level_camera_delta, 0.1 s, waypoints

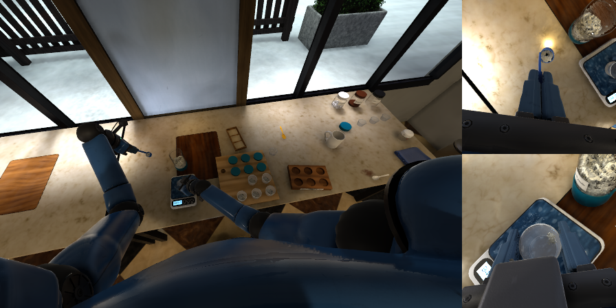R -274 859 360, -67 64 38, 49 0 87, 51. L -463 664 449, 11 94 32, 81 10 -57, 6. Base. Head -10 57. Camera 922, 0 84 54, 100 0 0

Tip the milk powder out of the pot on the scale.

R500500500500500500497 L501500500501500499494 B500500500 E500496
